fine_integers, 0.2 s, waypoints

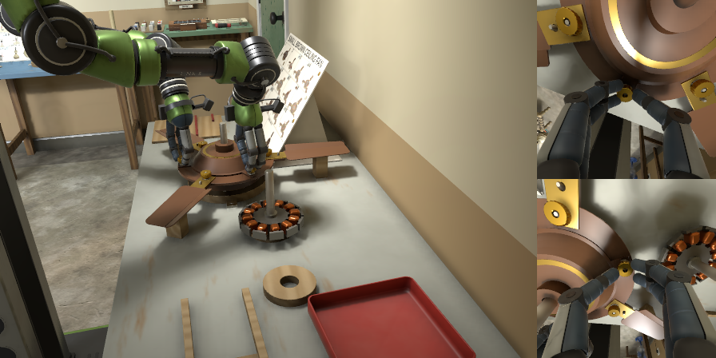R 473 -64 95, 1 -6 -100, 25 -97 6, 17, tips 0 -19 144, 12 14 145, -12 16 147. L 332 32 86, -3 7 -100, 26 -96 -8, 11, tips 0 15 144, 12 -13 146, -12 -14 146. Base. Camera 313 -995 526, 19 87 -45, 97 -23 -4
47315,-6414,9502,30585,3840,31,1667,0,-1869,14420,1152,1434,14548,-1151,1582,14671,33198,3223,8629,-30401,-3976,280,1129,0,1519,14436,1152,-1283,14592,-1151,-1357,14581,0,0,0

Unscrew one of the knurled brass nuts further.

47518,-6275,9451,30459,-5108,-127,1549,0,-1821,14404,1152,1311,14536,-1151,1547,14657,33290,3196,8682,-28585,-11690,307,29,0,-87,13721,1152,-86,14094,-1151,-157,14082,-3,4,-2
